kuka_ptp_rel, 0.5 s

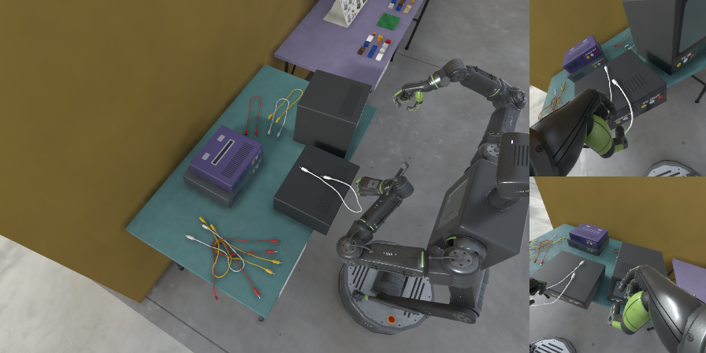R joints 81 94 -53 119 106 -71 37, 383 -336 414, -1 42 -91, 100 0 -1, 11, tips 17 28 106, 18 66 107, 6 44 74, -10 40 66, -22 39 59. L joints 64 15 -81 125 33 -104 100, 363 -47 194, -4 -17 -98, -100 -2 4, 11, tips 18 -29 107, 17 -65 108, 6 -44 74, -10 -40 66, -22 -39 59. Torso joints 454. Base. Camera 404 721 1391, 26 -44 -86, -86 -51 0

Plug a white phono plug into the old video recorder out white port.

R: PTP_REL {A1 1.06, A2 -1.71, A3 2.20, A4 1.11, A5 -5.22, A6 -3.17, A7 8.91}
L: PTP_REL {A1 5.86, A2 3.48, A3 3.31, A4 4.71, A5 7.57, A6 -0.92, A7 1.72}
L: GRIP(11.2)
